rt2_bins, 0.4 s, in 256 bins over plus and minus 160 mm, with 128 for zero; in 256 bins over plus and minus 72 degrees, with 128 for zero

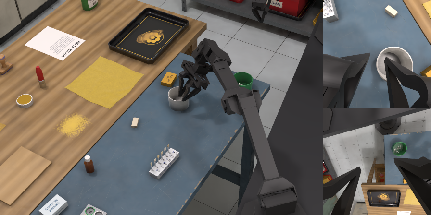R 311 -178 276, -1 -6 -100, -4 100 -6, 66. L 496 104 72, 29 45 -85, 71 -69 -13, 30. Camera -65 1332 1377, 33 -62 -71, -91 -42 -6

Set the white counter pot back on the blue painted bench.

0 128 128 128 128 128 128 0 119 146 166 128 128 127 140
